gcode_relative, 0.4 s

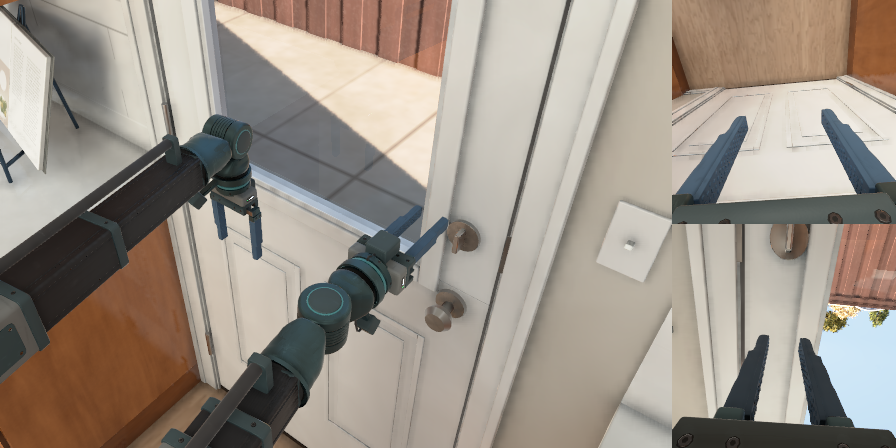R 760 -94 1222, 100 -1 -1, 1 100 0, 32. L 736 280 987, 0 0 -100, 0 100 0, 80. Camera 134 -398 1797, 61 45 -65, 61 -79 1

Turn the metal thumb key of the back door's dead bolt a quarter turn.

T1 G91 G1 X0.2 Y0.7 Z-40.3
T2 G91 G1 X0.1 Y-0.9 Z-39.9
